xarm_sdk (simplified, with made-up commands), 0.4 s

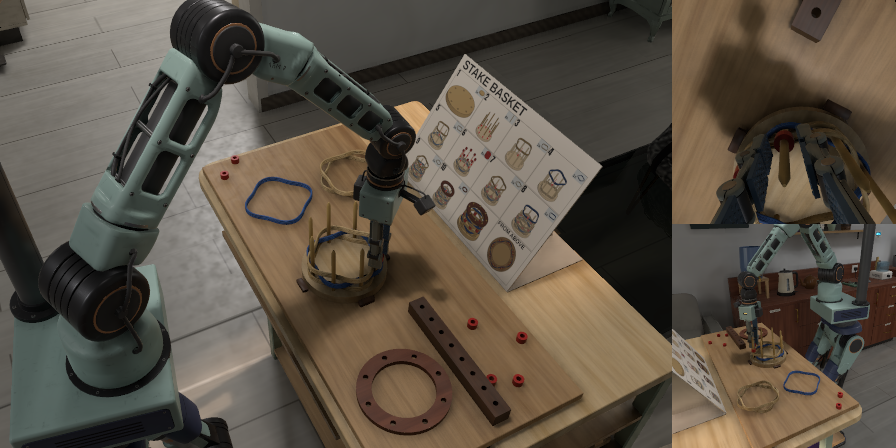R 499 174 925, -1 1 -100, -61 -79 -1, 28. Base. Camera 164 -657 1874, 21 68 -70, 96 -29 0
arm.set_servo_cartesian([498.7, 174.1, 924.6, -179.6, 0.8, -37.4])
arm.set_gripper_position(172)
base.move(0.0, 0.0, 0.0)

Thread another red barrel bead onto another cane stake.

arm.set_servo_cartesian([498.6, 174.0, 953.9, -179.8, 0.8, -37.5])
